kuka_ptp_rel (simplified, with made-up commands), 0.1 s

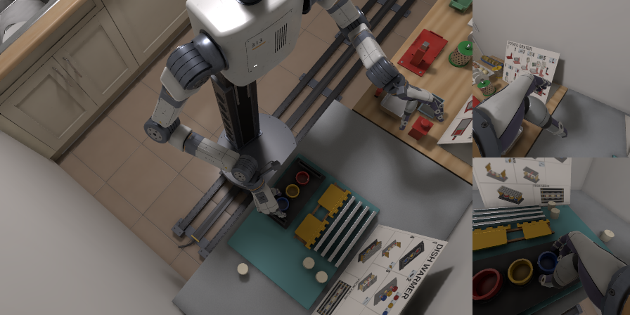R joints -17 25 -18 113 -2 -46 69, 429 -193 46, 21 41 -89, 89 -45 0, 41, tips 15 8 124, 15 85 126, 6 43 70, -10 41 62, -22 39 55. L joints 6 30 -16 127 -11 -85 98, 535 287 260, 59 -20 -78, -45 -89 -11, 96, tips 15 12 123, 21 -106 124, 4 -106 125, -13 -107 122, -28 -104 102. Torso joints 896. Base. Camera 650 -416 1421, -32 14 -94, 61 79 -9

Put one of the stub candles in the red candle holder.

R: PTP_REL {A1 0.04, A2 0.61, A3 0.41, A4 2.01, A5 0.88, A6 -1.86, A7 -0.24}
R: GRIP(40.1)
R: SET_ring({ring_x 0.1, ring_y -0.1, ring_z 1.3})
